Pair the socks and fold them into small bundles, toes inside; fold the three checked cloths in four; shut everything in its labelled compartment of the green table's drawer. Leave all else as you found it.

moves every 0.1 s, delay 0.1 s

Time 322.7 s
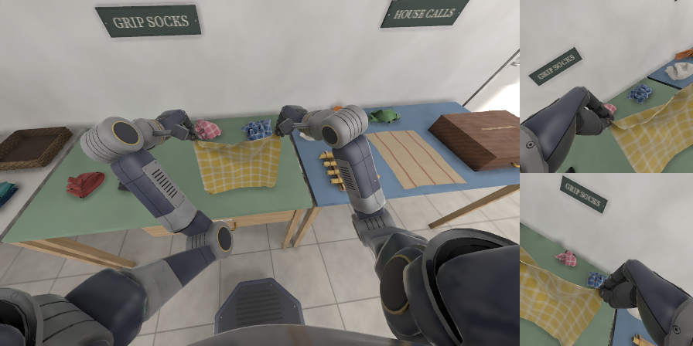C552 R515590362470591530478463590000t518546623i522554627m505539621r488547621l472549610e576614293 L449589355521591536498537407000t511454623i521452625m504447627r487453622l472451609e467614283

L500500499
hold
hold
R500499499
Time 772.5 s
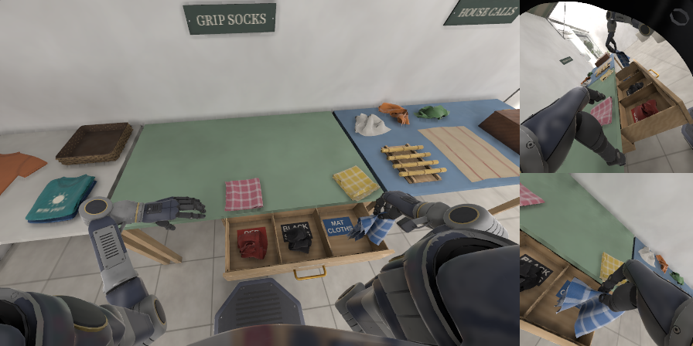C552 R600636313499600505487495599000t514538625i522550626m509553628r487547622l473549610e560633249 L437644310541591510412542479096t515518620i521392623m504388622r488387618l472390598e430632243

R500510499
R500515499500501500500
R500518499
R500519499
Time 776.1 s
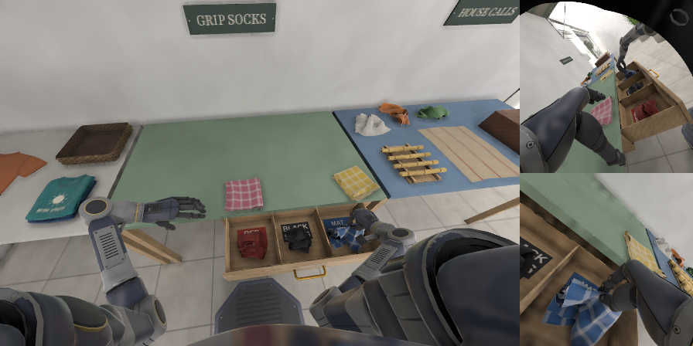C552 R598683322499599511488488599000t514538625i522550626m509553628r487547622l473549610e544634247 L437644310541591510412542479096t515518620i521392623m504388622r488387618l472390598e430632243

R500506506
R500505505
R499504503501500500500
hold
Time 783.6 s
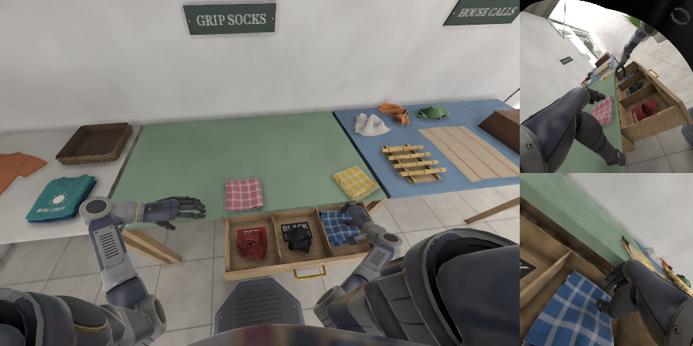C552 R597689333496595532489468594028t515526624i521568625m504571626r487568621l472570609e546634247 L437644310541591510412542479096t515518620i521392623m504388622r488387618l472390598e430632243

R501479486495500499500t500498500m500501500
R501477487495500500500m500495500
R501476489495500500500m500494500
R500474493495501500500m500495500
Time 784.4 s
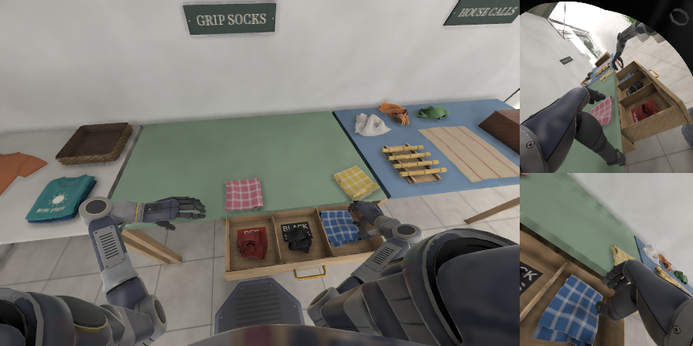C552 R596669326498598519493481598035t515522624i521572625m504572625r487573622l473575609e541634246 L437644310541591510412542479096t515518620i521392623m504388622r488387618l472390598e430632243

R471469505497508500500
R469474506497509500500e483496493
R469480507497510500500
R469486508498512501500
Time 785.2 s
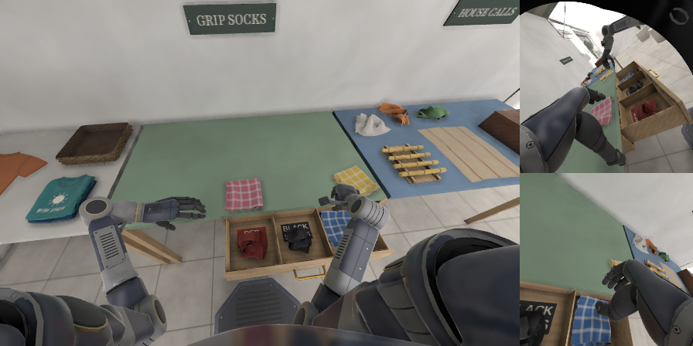C552 R570651333502599510526490596035t515522624i521572625m504572625r487573622l473575609e531631239 L438644310541591510412542479096t515518620i521392623m504388622r488387618l472390598e430632243

R460494515498516502500e532508511
R465496514498513502500e557509521
R471499511498511501500e576504534
R474499509498510501500e573496547
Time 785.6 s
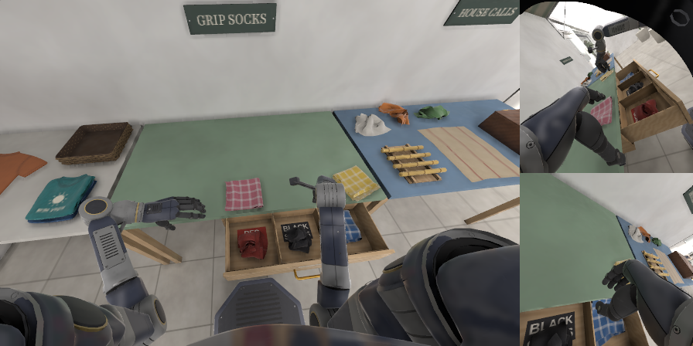C552 R554648339503600506546494588035t515522624i521572625m504572625r487573622l473575609e546634243 L438644310541591510412542479096t515518620i521392623m504388622r488387618l472390598e431632243

R476499509498509501500
R476498510499508501500
R484498506499505501500
hold
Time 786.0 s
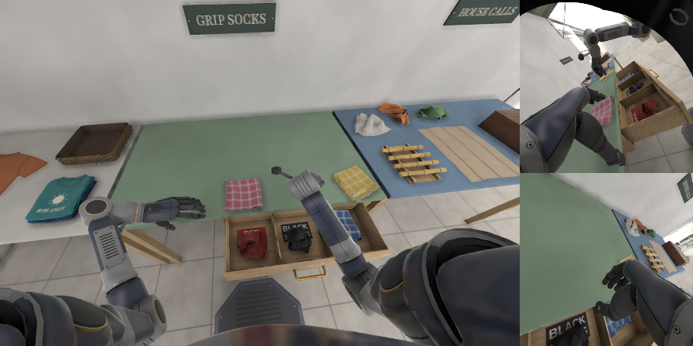C552 R542648344503600503558495581035t515522624i521572625m504572625r487573622l473575609e567631262 L437644310541591510412542479096t515518620i521392623m504388622r488387618l472390598e430632243

R500499499500500501500
R501500498
R500500499t500498500i500502500m500502500r500501500l500502500
R493501502500503500500
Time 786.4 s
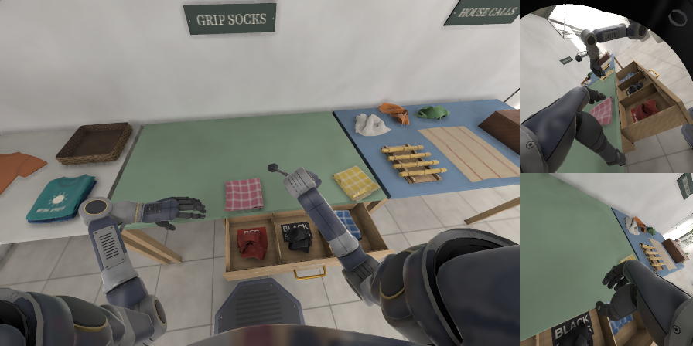C552 R541647344502600503560496580035t515522624i521572625m504572625r487573622l473575609e568630265 L437644310541591510412542479096t515518620i521392623m504388622r488387618l472390598e430632243

R484501504499507501500l500501500
R475501507499511502500
R469502509499515502500
R466503509499516502500
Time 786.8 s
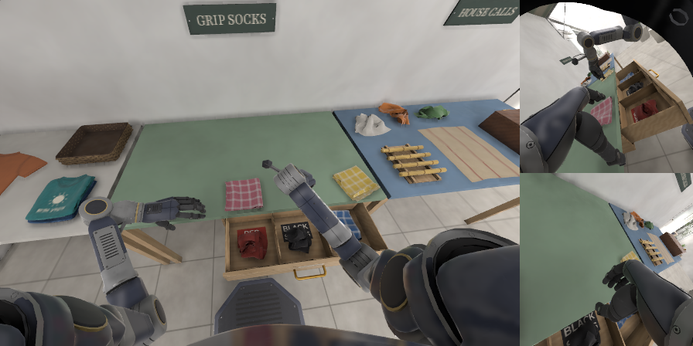C552 R534648346501600502567498574039t515520624i521574625m504574626r487574622l473576609e567628274 L437644310541591510412542479096t515518620i521392623m504388622r488387618l472390598e430632243

R467504509499516502500
R469505508499517502500
R471506507499517502500
R473506507499517502500e464492514
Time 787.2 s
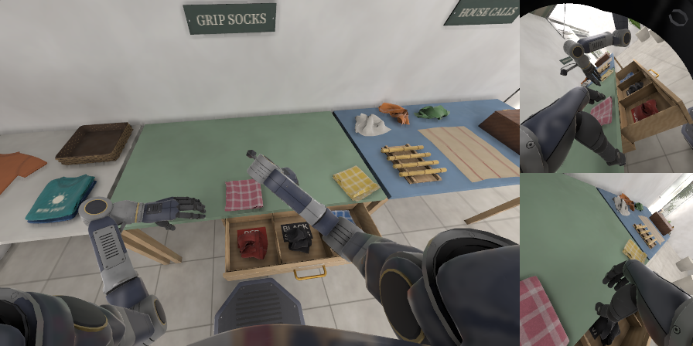C552 R520650350499600500584501554039t515520624i521574625m504574626r487574622l473576609e557622290 L438644310541591510412542479096t515518620i521392623m504388622r488387618l472390598e430632243

R476507506499517502500e458496503
R478509504499514502500e465495502
R480509503499512503500e475492506
R483510503500510503500
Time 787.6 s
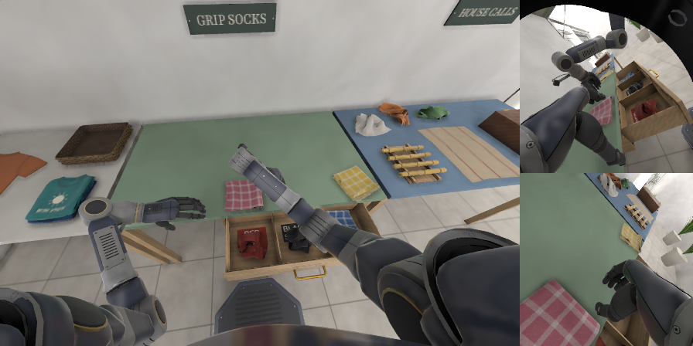C552 R509654353496600498595504532039t515520624i521574625m504574626r487574622l473576609e541619293 L438644310541591510412542479096t515518620i521392623m504388622r488387618l472390598e431632243

R484512503500509502500
R486513502500508502500
R488514502500508503500
R492512501500506502500
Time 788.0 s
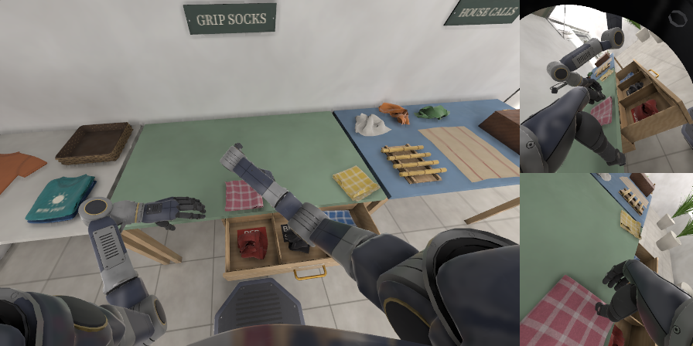C552 R501659355492600499598508518039t515520624i521574625m504574626r487574622l473576609e533616296 L438644310541591510412542479096t515518620i521392623m504388622r488387618l472390598e431632243

R495509500500504502500
R498505500500502501500
hold
hold
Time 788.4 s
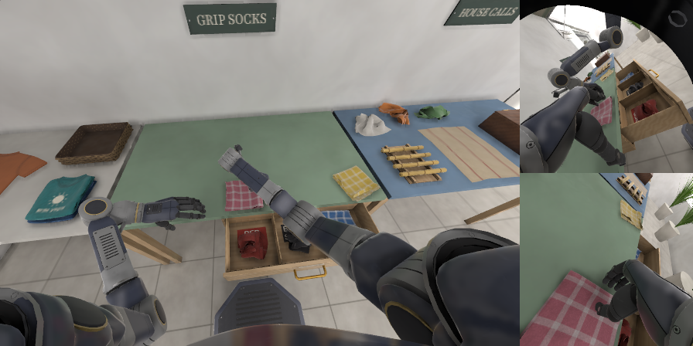C552 R498664355490600499599510511039t515520624i521574625m504574626r487574622l473576609e530614297 L438644310541591510412542479096t515518620i521392623m504388622r488387618l472390598e431632243

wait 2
R502499499
hold
R502499499
hold
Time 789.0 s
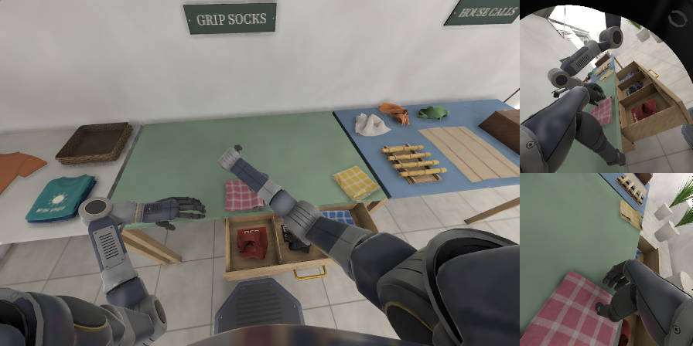C552 R498664355490600499599510511039t515520624i521574625m504574626r487574622l473576609e530614297 L438644310541591510412542479096t515518620i521392623m504388622r488387618l472390598e431632243

hold
R501502499
R501504499
R501506499
R501507500
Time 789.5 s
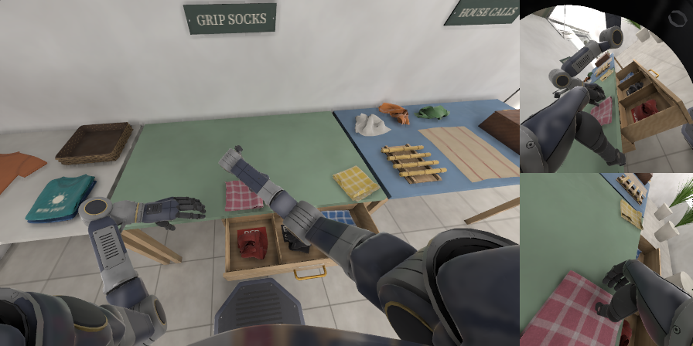C552 R498665355490600499599510511039t515520624i521574625m504574626r487574622l473576609e530614296 L438644310541591510412542479096t515518620i521392623m504388622r488387618l472390598e431632243

R501508499
R501508499
R500506499
R501504499
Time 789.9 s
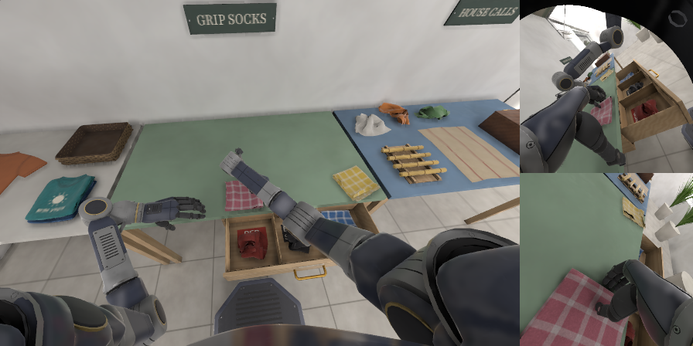C552 R498669356490600499599510511039t515520624i521574625m504574626r487574622l473576609e530615296 L438644310541591510412542479096t515518620i521392623m504388622r488387618l472390598e431632243

R501502499
hold
hold
R500502499500500501500t500505500i500496500m500495500r500495500l500496500
R499502499500500502500
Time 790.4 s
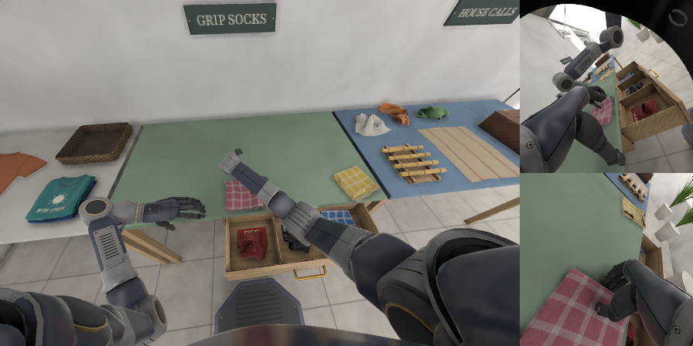C552 R498669356491600499599509511038t515520624i521574625m504573625r487574622l473576609e529615296 L438644310541591510412542479096t515518620i521392623m504388622r488387618l472390598e431632243

R498502499499500503500m500495500r500495500l500496500
R497502498t500504500i500496500m500495500r500495500l500495500
R497503498499500502500m500495500r500495500l500495500
R497503498500500502500t500503500i500496500m500495500r500495500l500495500
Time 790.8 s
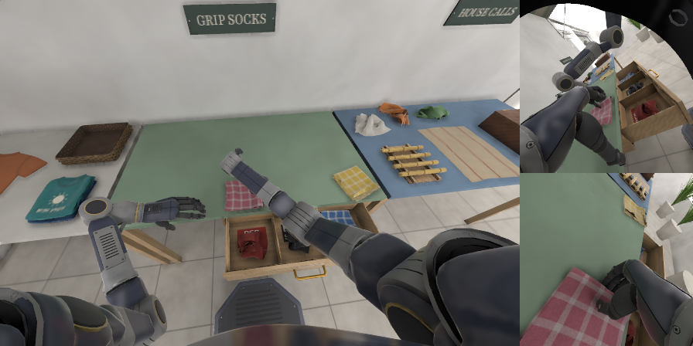C552 R497669356489599499599512511028t515526624i521571625m504566625r487567622l473570609e529614296 L438644310541591510412542479096t515518620i521392623m504388622r488387618l472390598e430632243

R497503498500500502500t500504500i500496500m500495500r500495500l500495500
R497503498499500502500i500496500m500495500r500495500l500495500
R498503499499500503500t500504500i500496500m500495500r500495500l500495500
R497503499t500504500i500496500m500495500r500495500l500495500
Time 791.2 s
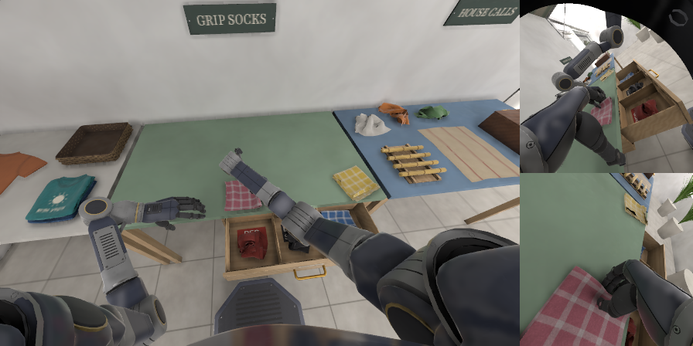C552 R496669356487599499599513510020t515530624i521568625m504561626r487560622l473563609e529614296 L438644310541591510412542479096t515518620i521392623m504388622r488387618l472390598e430632243

R497503498t500504500i500496500m500494500r500495500l500494500
R497503498499500502500t500504500i500496500m500494499r500495500l500494500
R498503498499500503500t500505500i500496500m500494499r500495500l500494500
R498503498t500505500i500496501m500494500r500495500l500494500
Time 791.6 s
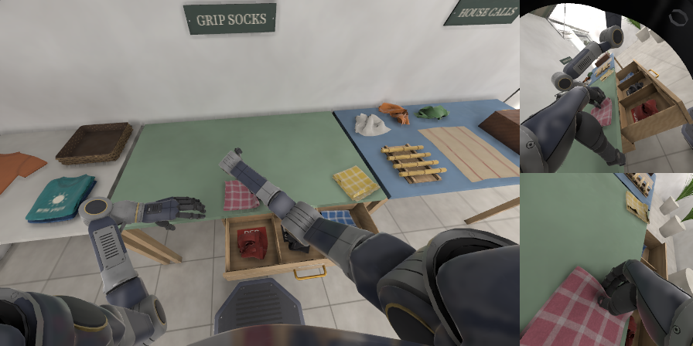C552 R495669356485599499598515510011t515533625i521564625m504555626r487554622l473556610e529614296 L438644310541591510412542479096t515518620i521392623m504388622r488387618l472390598e430632243

Rt500506500i500496501m500495500r500495500l500494500
R499503498t500507499i500495500m500493499r500495500
Rt500508499i500493499
Rt499503499i500492499m500497498
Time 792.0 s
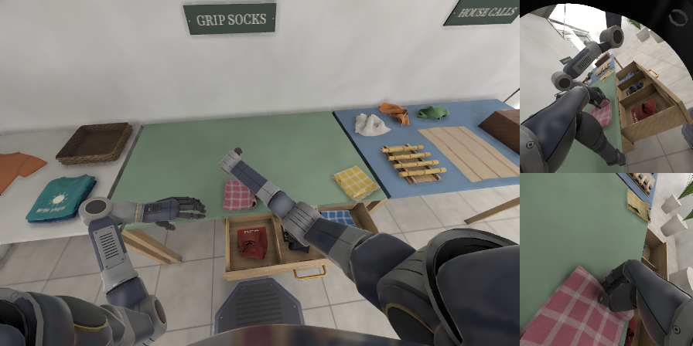C552 R494669356484599499598516510005t515536625i521560626m504552627r487548622l472550610e529614296 L438644310541591510412542479096t515518620i521392623m504388622r488387618l472390598e430632243

Rl500499500
Rt500503499i500492499
Ri500492499
Rt500506499i500495499
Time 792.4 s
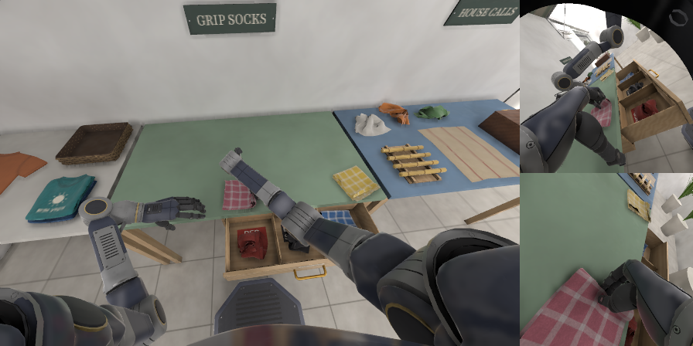C552 R494669356483599499598517510003t515535625i521555627m504551626r487547622l473549610e529614296 L438644310541591510412542479096t515518620i521392623m504388622r488387618l472390598e430632243

Rt502520494i499490496m501494498
Rt503532487i498484493m501490496
Rt505539482i498481491m501488494
Ri499481491
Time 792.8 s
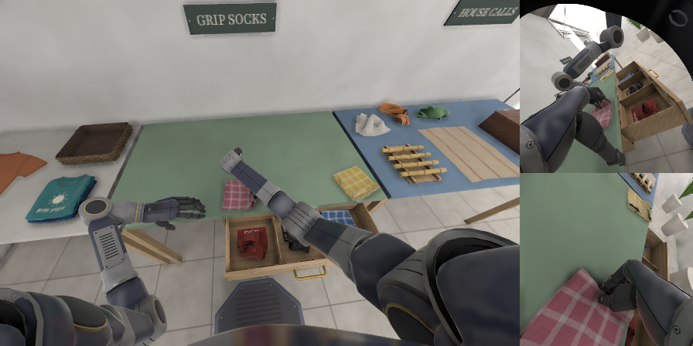C552 R494669356483599499598517510001t514536625i519552626m504550626r487547622l473549610e529614296 L438644310541591510412542479096t515518620i521392623m504388622r488387618l472390598e431632243

Rm502488494
Rt504538482i497479490
Rt504537482
hold
R502501499
R502499499500500499500
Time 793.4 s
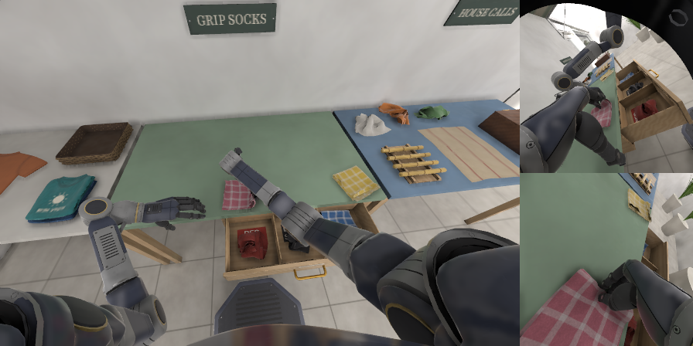C552 R494669356483599498598517510000t515538625i523554627m502550627r487547622l473549610e529614296 L438644310541591510412542479096t515518620i521392623m504388622r488387618l472390598e431632243

R501497499500500498500
R500494499500500498500
R499492498500500498500
R499491498501500497500
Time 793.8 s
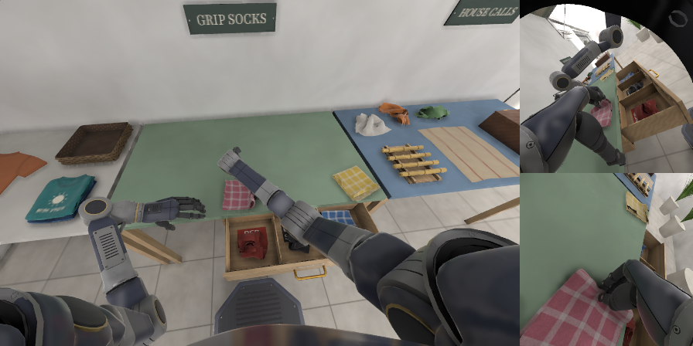C552 R494667355485599498598515510000t515538625i523554626m502550627r487547622l473549610e528614296 L438644310541591510412542479096t515518620i521392623m504388622r488387618l472390598e431632243

R498490499501500497500
R497490499500500498500
R497489499500500498500
R496488498
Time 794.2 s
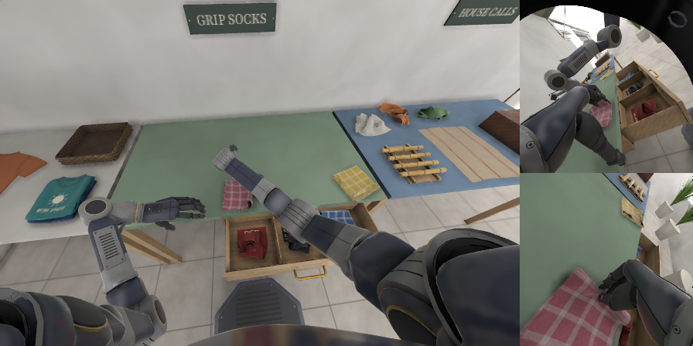C552 R493663355489599499599511510000t515538625i523554626m502550627r487547622l473549610e526612297 L438644310541591510412542479096t515518620i521392623m504388622r488387618l472390598e431632243

R494488498500500499500
R493488498500500498500
R492487498
R492487498500500498500
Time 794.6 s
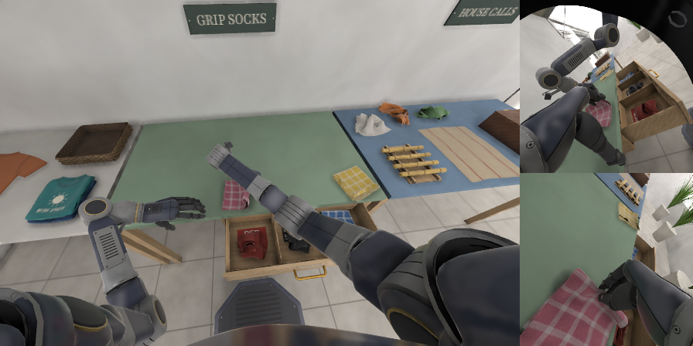C552 R490658354492600499599508510000t515538625i523554626m502550627r487547622l473549610e523610298 L438644310541591510412542479096t515518620i521392623m504388622r488387618l472390598e431632243

R491487499
R492487498501500499500
R493489498501500499500
R494492498500500499500
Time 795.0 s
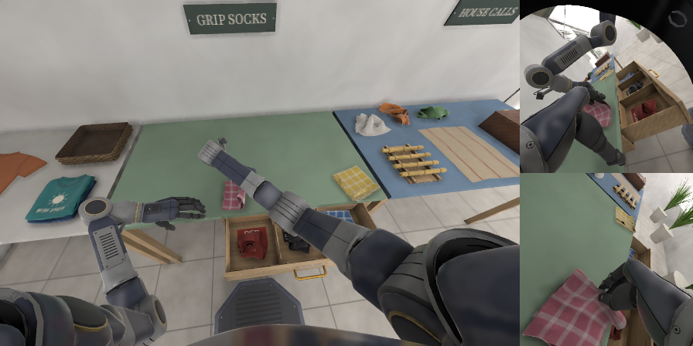C552 R486653354494600499599506511000t515538625i523554626m502550627r487547622l473549610e520606300 L438644310541591510412542479096t515518620i521392623m504388622r488387618l472390598e431632243

R498495499
hold
hold
R501499499
hold
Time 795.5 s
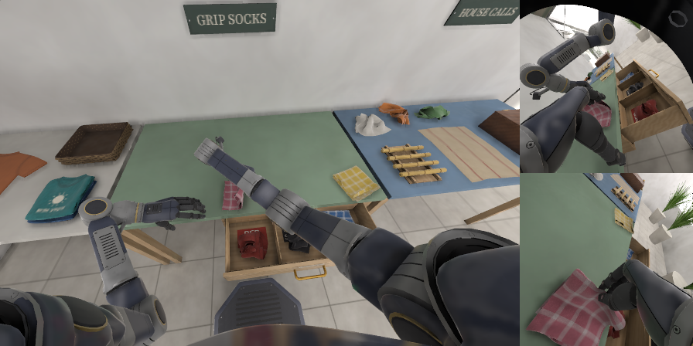C552 R484651354495600499599505511000t515538625i523554626m502550627r487547622l473549610e518605300 L438644310541591510412542479096t515518620i521392623m504388622r488387618l472390598e431632243

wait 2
R499497499
R497494499
R495491498500499499500
R493488498
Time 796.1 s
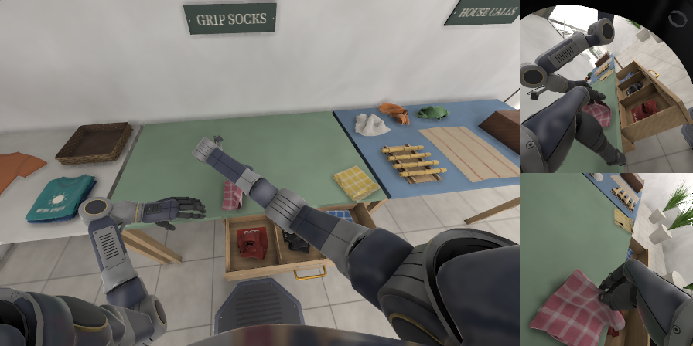C552 R483649354495600499599505511000t515538625i523554626m502550627r487547622l473549610e517604300 L438644310541591510412542479096t515518620i521392623m504388622r488387618l472390598e431632243

R493487498501499500500e483497490
R494487498501499500500e478500483
R495488498500498499500e478498484
R496487499e480495487
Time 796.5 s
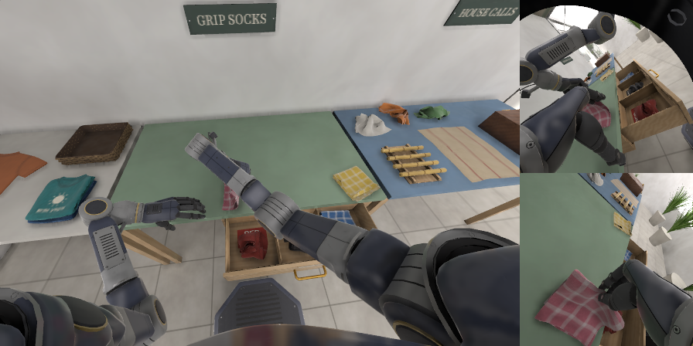C552 R480644354496600499599504513000t515538625i523554626m502550627r487547622l473549610e511602297 L438644310541591510412542479096t515518620i521392623m504388622r488387618l472390598e431632243

R496486499500498500500e483494488
R498485498501496500500e485496489
R500485498501495499500e490498490
R500486498500494499500e493498493
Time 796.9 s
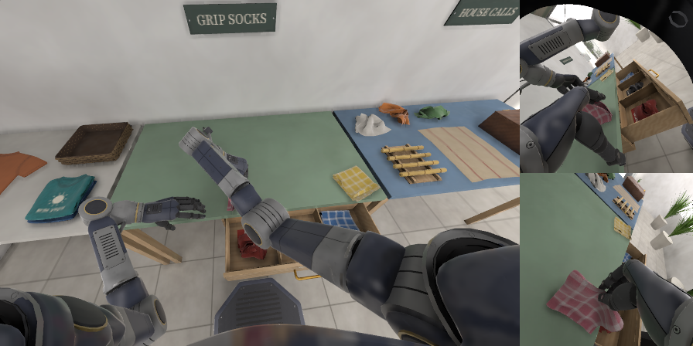C552 R478638353496600499598504517000t515538625i523554626m502550627r487547622l473549610e503601291 L438644310541591510412542479096t515518620i521392623m504388622r488387618l472390598e431632243

R500485499500494500500e494498494
R500484499500493500500e494499494
R500485499500493500500e495499495
R500485499500494500500e495498495
